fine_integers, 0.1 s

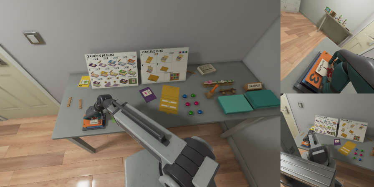R 414 431 44, -3 0 -100, 2 100 0, 20, tips 16 20 106, 17 78 105, 7 33 70, -8 29 64, -17 31 56. Base. Camera 25 164 864, 57 -7 -82, -12 -99 0
41351,43062,4427,-328,-31076,-54,2010,1635,2007,10613,1692,7764,10529,658,3269,6993,-781,2881,6427,-1708,3060,5637,0,0,0

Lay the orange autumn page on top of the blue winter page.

41451,43022,4297,-314,-31075,-48,492,1648,2865,10400,1741,6741,10198,658,3232,7018,-806,2862,6367,-1653,3061,5731,6,-9,0
